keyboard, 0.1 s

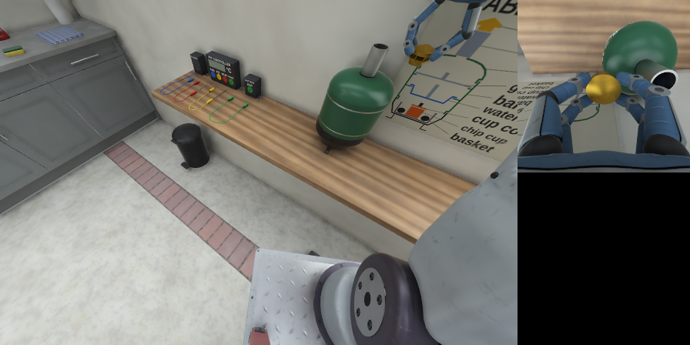R 409 186 498, 0 100 0, -80 0 60, 35, tips 19 -25 146, 18 25 146, -18 25 146, -18 -25 146. Camera 559, 0 82 57, 100 0 0

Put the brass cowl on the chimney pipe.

> a16 r11 w11 x15
